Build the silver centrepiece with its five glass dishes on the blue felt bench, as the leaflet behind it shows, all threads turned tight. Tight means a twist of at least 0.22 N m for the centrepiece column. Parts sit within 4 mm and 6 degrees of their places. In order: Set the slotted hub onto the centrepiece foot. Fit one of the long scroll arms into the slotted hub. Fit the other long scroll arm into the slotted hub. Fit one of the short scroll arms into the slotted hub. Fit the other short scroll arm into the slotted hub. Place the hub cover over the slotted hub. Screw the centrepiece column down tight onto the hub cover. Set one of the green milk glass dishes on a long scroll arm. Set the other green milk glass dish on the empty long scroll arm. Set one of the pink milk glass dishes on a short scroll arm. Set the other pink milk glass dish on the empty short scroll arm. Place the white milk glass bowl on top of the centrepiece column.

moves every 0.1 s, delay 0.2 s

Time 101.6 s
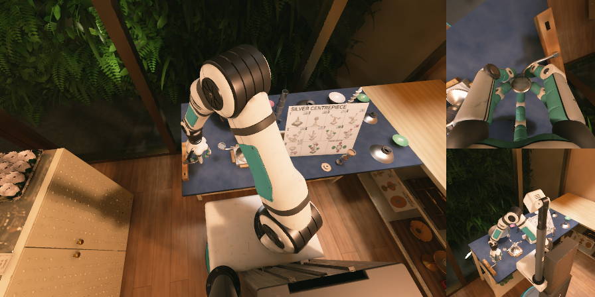C559 R469696359500600500469500595035t500475647i525492647m515521647r485521647l477492647e506550314

R501487500m494492496
R501485500
R501484499
R501485499t500510495i487504494m492490494r507489494l513505493
R501485499t500511495i485504493m491489494r508487494l515505493
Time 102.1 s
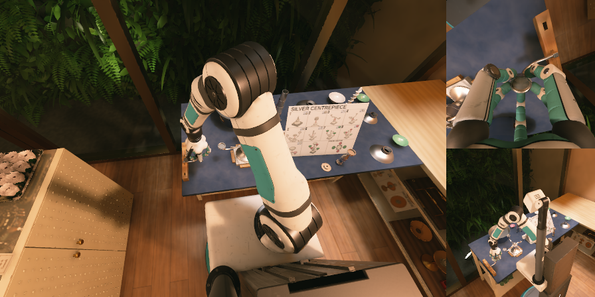C559 R469692359500600500469500595034t500475647i525492647m515520646r486521646l477492647e508547312

R502486499m491488493r508487492l515505492
R501490500r508486493
hold
hold
R501499499
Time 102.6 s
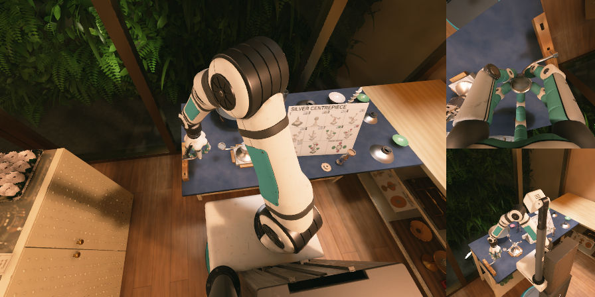C559 R469685359500600500469500595034t500476646i525492646m515520646r486520646l477492646e510544309

R502498499
R508494498500504500500
R515488497500509500500
R525480495500517500500
R534474494500523500500
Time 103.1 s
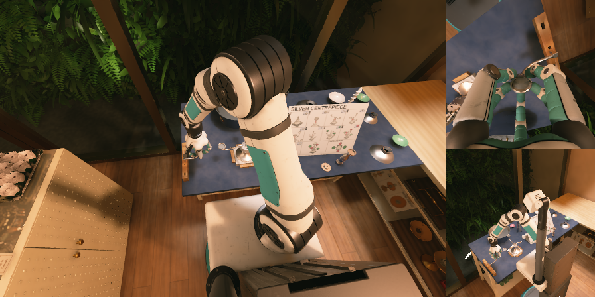C559 R471684359500600500473501596034t500476646i524492646m515520646r486520646l477492646e511543308

R539471493500525500500
R540471493500526500500
R539471493500526500500
R539472493500526499500
R539474493500527499500
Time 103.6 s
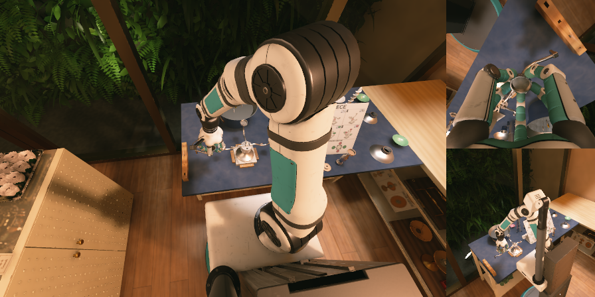C559 R489670356499600500516500599034t500476646i524492646m515520646r486520646l477492646e524534298

R539477493500527499500
R539482493500526500500
R539488493500526500500
R539495493500526499500
R539500493500526499500
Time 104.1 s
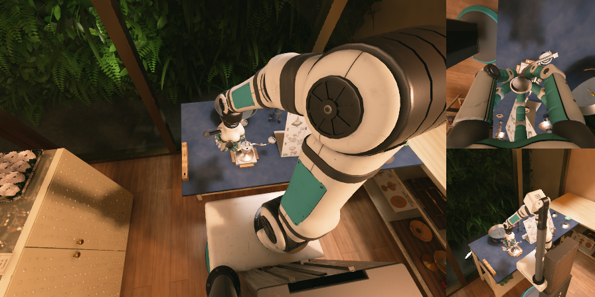C559 R509659353499600500560500580034t500476646i524492646m515520646r486520646l477492646e537529283

R539504494500526499500
R538509494500525500500t500511495i484504492r507486493l514506493
R532517495500521500500
R525524495500517499500
R516522497500510499500
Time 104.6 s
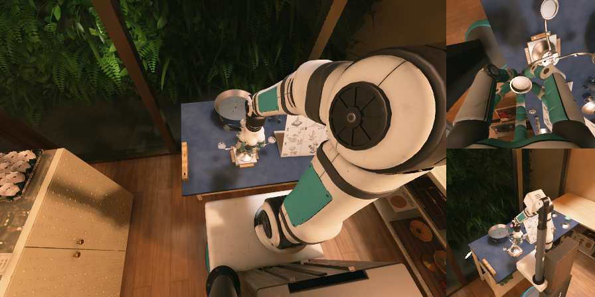C559 R529661350499600500590501543034t500476646i524492646m515520646r486520646l477493646e541528277

R508515498500505499500
R503507499
hold
hold
hold
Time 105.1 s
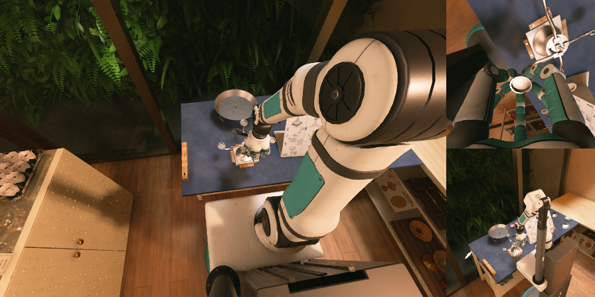C559 R535670348500600500595500530034t500476646i524492646m515520646r485520646l477493646e541529284

R501501502499499501500
R502504504497499501500
R502505503
R501504501
R501503499
R501503498
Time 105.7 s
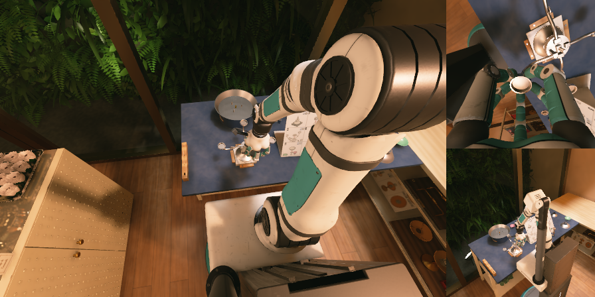C559 R535671349500600497595501531034t500476646i524492646m515520646r485520646l477493646e541530287

R501503498
R501503499
R501504499
R500504500
R500503500
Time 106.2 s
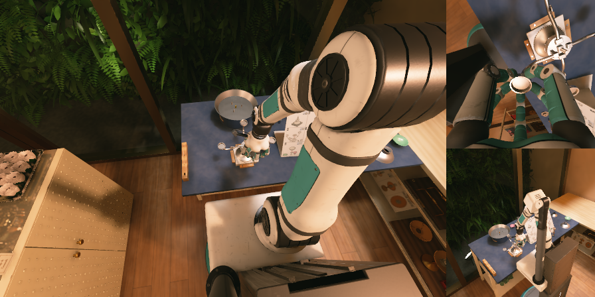C559 R535674349500600497595501531034t500476646i524492646m515520646r485520646l477493647e540530290

hold
hold
hold
R501498499
R501498499499500501500
R501502499
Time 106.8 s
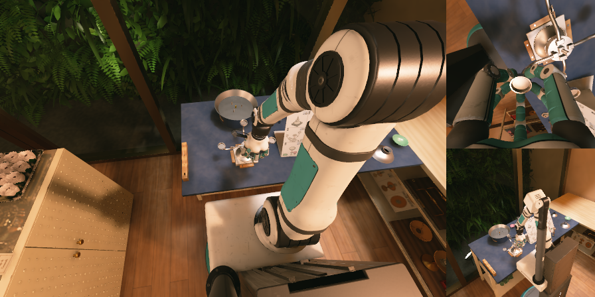C559 R535675350500600497595501531034t500476646i524492646m515520646r485520646l477493647e540530291

R501506500
R501508500m493488494
R501507499
R501504498502500500500
R501502497504500500500
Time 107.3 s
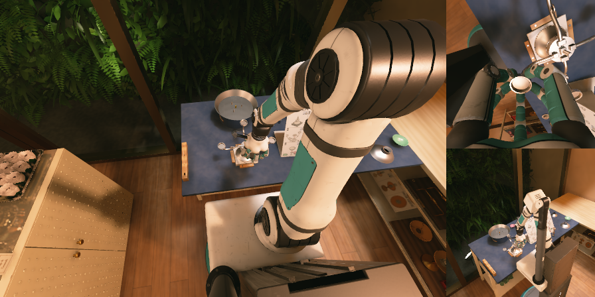C559 R535677350499600496595502531034t500476646i524492646m515520646r485520646l477492647e540531294

hold
hold
hold
hold
hold
hold
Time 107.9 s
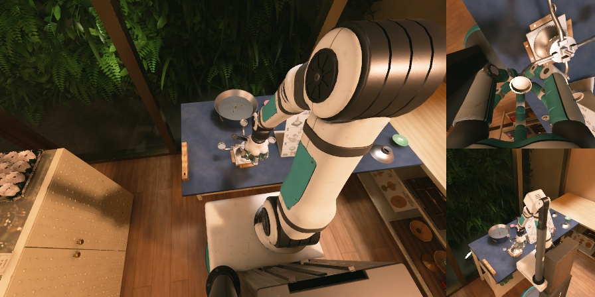C559 R535679349499600499595501531034t500476646i524492646m515520646r485520646l477493647e540531293

R500500499
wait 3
Rt500506497i492502497m496494497r504493497l507503497
Rt500499500i499500500m500499500r500499500l501500500
Ri501500500m500501500r500501500l499500500
Rm501501500r500501500
Rt500500499i501500499r500501499l500500499
Rt500499500m501501500r499501500l499500500
Rt500495500i505498500m503504500r497504500l495499500
Rt500492500i507498500m505506500r495506500l492497500
Ri505498501m504505500r496505500l493498500
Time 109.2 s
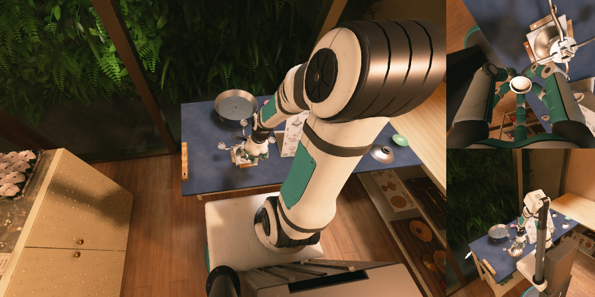C559 R535679349499600499595501531038t500473646i526492646m516522646r484522647l475492647e540531294

Rt500497500i503499500m502502500l496499500
Rm500501500
hold
R501494499
R501485499
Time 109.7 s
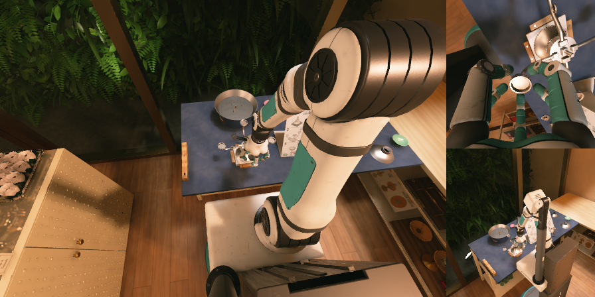C559 R535679349499600499595501531052t500466647i532490646m520527646r480528647l468490647e540531294

R510478500t500503500i497501500m498497500r503497500l504501500
R526476501t500505500i496501500m498496500r503495500l506502500
R541482502t500505500i496501500m498496500r503495500
R550494503t500501500i499500500m500499500r501498499l502501499
R552506504t500504498i494502498m496495498r504495497l507502497
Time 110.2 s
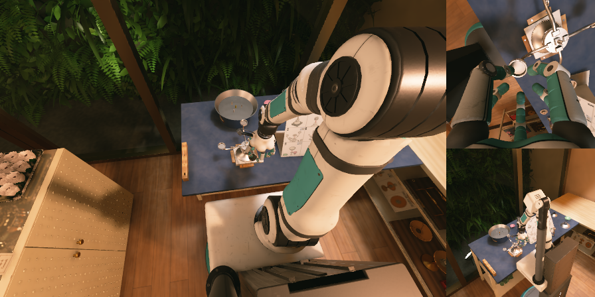C559 R542670350499600500595501531045t500470647i530490646m518525646r482525647l471491647e542529286

R552514504t500501500i499500500m499499500r501499500l501500500
R551518503t500501500i498501500m499499500r501499500l502500500
R550520502t500504499i494502498m497495498r504495498l506502498
R550521503501500499500t500499501i500500501m500500501r500501501l498499501
R549521503t500499501r499502501l497499501
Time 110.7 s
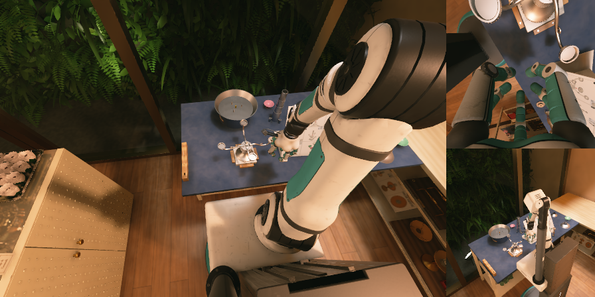C559 R568675351498600499595502531039t500473646i527491646m516522646r484522646l475492646e549531292

R549521503
R550521503t500499500
R550521503
R549521502
R549521502
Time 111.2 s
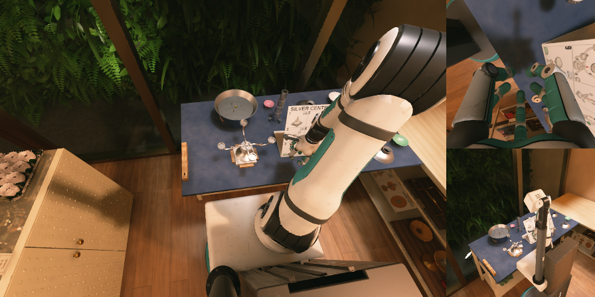C559 R594686353498600500595502531039t500472647i526491647m516522647r484523647l474491647e564538304

R549521503
R548521503
R548521502
R548521502
R548521502
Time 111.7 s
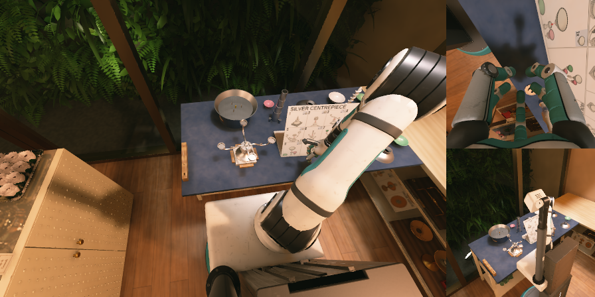C559 R620698355498600500595502531040t500472647i527491647m516522647r484523647l474491647e581550312

R544522502
R538525502
R528523501
R517517500
R507509500
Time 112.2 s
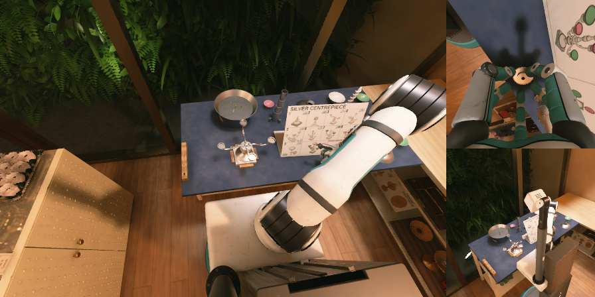C559 R643710356498600500595502531040t500472647i527491647m516522647r484523647l474491647e596565316

R502503500
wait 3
R499499499
hold
R497499499
hold
R498498499
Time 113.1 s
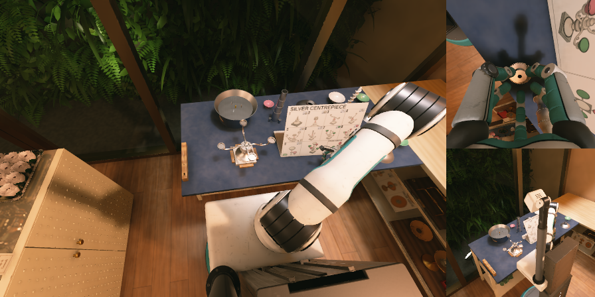C559 R647714357499600500595501531040t500472647i527491647m516522647r484523647l474491647e600571317

hold
hold
R499504498500501499500
R500508498
R499508499500500499500
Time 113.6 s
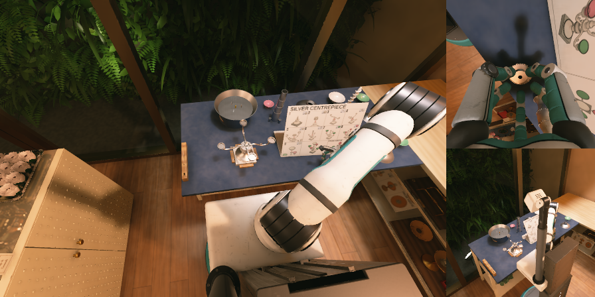C559 R646714357499600500595501531040t500472647i527491647m516522647r484523647l474491647e600570317

R500505499
R499505499
R499506499
R499504499
hold
